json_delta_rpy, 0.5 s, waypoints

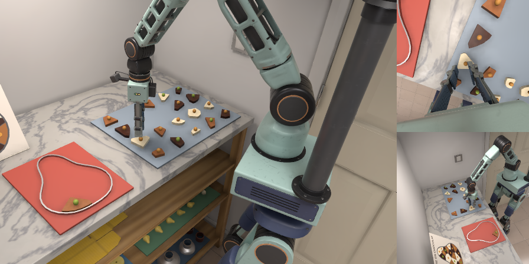R 483 -12 77, 0 1 -100, 42 -91 -1, 30. Base. Camera -31 780 719, 29 -77 -56, -90 -42 10

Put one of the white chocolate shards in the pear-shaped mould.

{"arm": {"position": {"x": 1.0, "y": -8.5, "z": -9.9}, "rotation": {"roll": -0.3, "pitch": -0.1, "yaw": 0.0}}}
